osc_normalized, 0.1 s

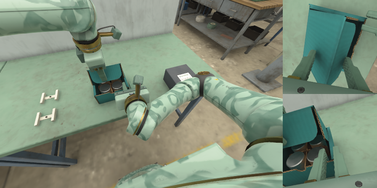R 480 -67 88, 94 -3 -33, -4 -100 -2, 14. L 535 14 137, 17 -1 -98, -98 1 -17, 54. Base. Head -20 54. Camera 188 -24 421, 55 -20 -81, -34 -94 0

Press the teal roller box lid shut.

[0.002, -0.080, 0.008, -0.030, 0.043, 0.021, 0.52, -0.006, 0.000, -0.013, 0.000, 0.000, 0.000, 0.02, 0.000, 0.000, 0.000, 0.000, 0.000]
